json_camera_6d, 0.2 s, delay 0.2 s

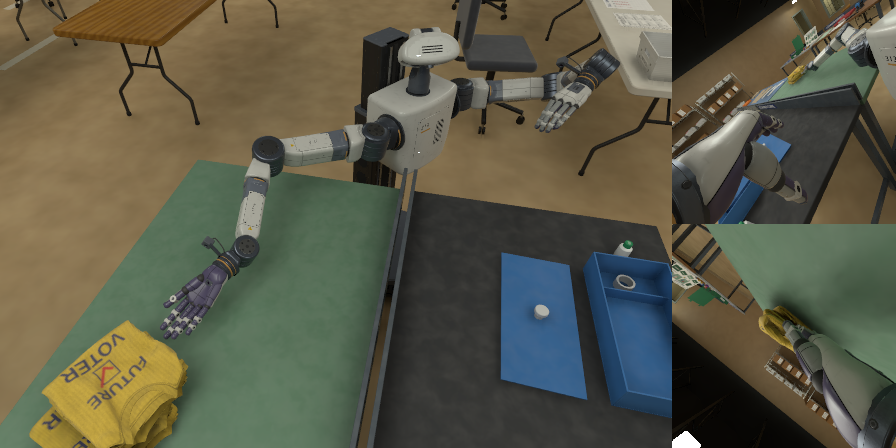R -380 164 1000, -45 1 -89, -36 91 19, 30, tips 56 104 74, 27 144 97, 5 154 102, -17 142 101, -40 123 86. L 629 -292 1293, -29 83 48, 72 -15 68, 96, tips 15 12 123, 21 -105 124, 4 -106 125, -13 -107 122, -27 -101 104. Camera 1769, 0 -70 -71
{"right": {"position": [-0.380, 0.164, 1.000], "rotation": [-0.819, -0.404, 0.407, -0.357, 0.915, 0.189], "gripper": 0.030, "thumb": [0.056, 0.104, 0.074], "index": [0.027, 0.144, 0.097], "middle": [0.005, 0.154, 0.102], "ring": [-0.017, 0.142, 0.101], "little": [-0.040, 0.123, 0.086]}, "left": {"position": [0.629, -0.292, 1.293], "rotation": [-0.637, -0.541, 0.550, 0.716, -0.149, 0.683], "gripper": 0.096, "thumb": [0.015, 0.012, 0.123], "index": [0.021, -0.105, 0.124], "middle": [0.004, -0.106, 0.125], "ring": [-0.013, -0.107, 0.122], "little": [-0.027, -0.101, 0.104]}}

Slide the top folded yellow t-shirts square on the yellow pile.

{"right": {"position": [-0.385, 0.172, 0.997], "rotation": [-0.818, -0.404, 0.408, -0.357, 0.915, 0.190], "gripper": 0.030, "thumb": [0.056, 0.104, 0.074], "index": [0.027, 0.145, 0.094], "middle": [0.004, 0.154, 0.102], "ring": [-0.018, 0.145, 0.098], "little": [-0.040, 0.124, 0.085]}, "left": {"position": [0.629, -0.292, 1.293], "rotation": [-0.637, -0.541, 0.550, 0.715, -0.149, 0.683], "gripper": 0.096, "thumb": [0.015, 0.012, 0.124], "index": [0.021, -0.105, 0.124], "middle": [0.004, -0.106, 0.125], "ring": [-0.013, -0.106, 0.121], "little": [-0.028, -0.104, 0.102]}}
